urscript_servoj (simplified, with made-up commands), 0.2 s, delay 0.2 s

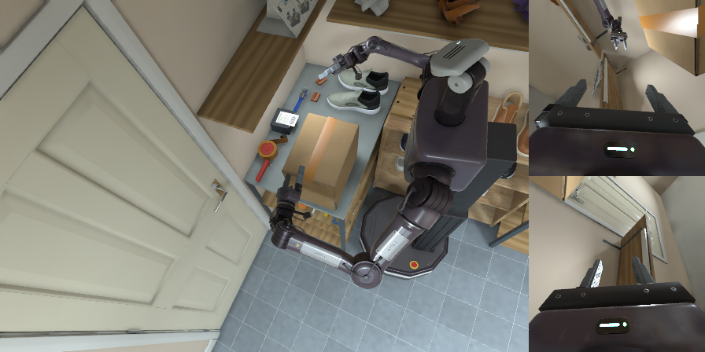R joints -11 47 24 89 -53 50 86, 510 -362 1245, 62 76 18, -55 26 79, 55. L joints 38 50 -27 84 -70 53 84, 519 154 1281, 1 -100 1, 57 0 -82, 110. Torso joints 930. Base. Camera 235 631 2394, 32 -35 -88, -94 -27 -23
right: servoj([-0.1936, 0.8150, 0.4182, 1.5593, -0.9193, 0.8737, 1.4991])
right: rq_move(128)
left: servoj([0.6573, 0.8775, -0.4680, 1.4610, -1.2146, 0.9228, 1.4621])
left: rq_move(1)
set_torso([0.930])
set_base([0.000, 0.000, 0.0000])

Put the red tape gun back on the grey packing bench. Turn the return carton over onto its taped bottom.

right: servoj([-0.2389, 0.7845, 0.3606, 1.5447, -0.9919, 0.8066, 1.6192])
right: rq_move(0)
left: servoj([0.5259, 0.8367, -0.4644, 1.3986, -1.2020, 0.8567, 1.5911])
set_base([0.000, 0.000, -0.0002])
